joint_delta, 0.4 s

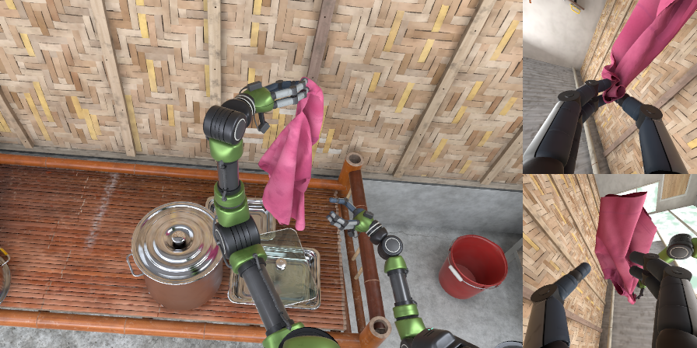R joints -11 20 82 83 -29 -150, 690 76 459, 17 94 29, -98 13 16, 55, tips 0 -36 146, 12 36 147, -12 36 147. L joints 27 84 86 51 -96 -78, 669 268 1021, 46 -88 5, 83 41 -39, 0, tips 0 6 146, 12 -7 148, -12 -6 147. Torso joints 448. Camera -176 384 1783, 60 -3 -80, 4 -100 7

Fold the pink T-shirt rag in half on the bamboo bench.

R477481458501462904494t500502500i500498500m500497500 L470491596344456461500t500468479i500526486m500524486
